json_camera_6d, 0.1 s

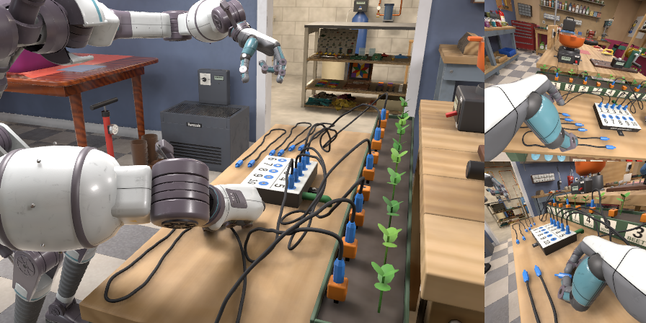R -33 119 817, -22 50 84, 93 -15 33, 0, tips 25 44 131, 27 71 134, 9 56 79. L 59 -241 1203, -6 95 -32, -100 -3 9, 50, tips 21 -9 153, 21 -106 154, 8 -54 93. Base. Camera 409, 0 -93 -37
{"right": {"position": [-0.033, 0.119, 0.817], "rotation": [-0.293, -0.854, 0.429, 0.930, -0.152, 0.334], "gripper": 0.000, "thumb": [0.025, 0.044, 0.131], "index": [0.027, 0.071, 0.134], "middle": [0.009, 0.056, 0.079]}, "left": {"position": [0.059, -0.241, 1.203], "rotation": [-0.074, -0.325, -0.943, -0.996, -0.030, 0.089], "gripper": 0.050, "thumb": [0.021, -0.009, 0.153], "index": [0.021, -0.106, 0.154], "middle": [0.008, -0.054, 0.093]}, "base": [0.000, 0.000, 0.000]}

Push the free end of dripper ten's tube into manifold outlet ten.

{"right": {"position": [-0.034, 0.118, 0.816], "rotation": [-0.291, -0.855, 0.429, 0.931, -0.149, 0.334], "gripper": 0.000, "thumb": [0.025, 0.053, 0.128], "index": [0.029, 0.062, 0.130], "middle": [0.009, 0.056, 0.078]}, "left": {"position": [0.059, -0.240, 1.203], "rotation": [-0.074, -0.325, -0.943, -0.996, -0.031, 0.089], "gripper": 0.050, "thumb": [0.022, -0.010, 0.153], "index": [0.021, -0.106, 0.154], "middle": [0.008, -0.054, 0.093]}, "base": [0.000, 0.000, 0.000]}
